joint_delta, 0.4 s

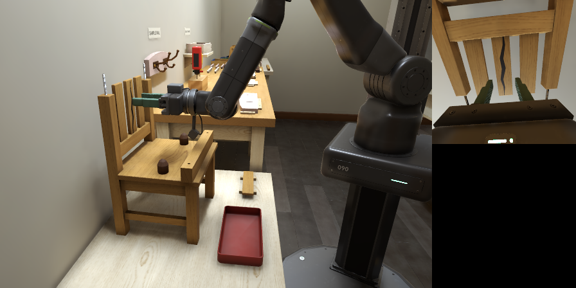R joints 47 55 96 21 -64 -10, 399 -564 351, 41 -91 0, 91 41 0, 49. Torso joints 457. Base. Camera 942 35 531, -78 -51 -37, -55 83 1

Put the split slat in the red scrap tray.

R511523450492528495471 B500500500
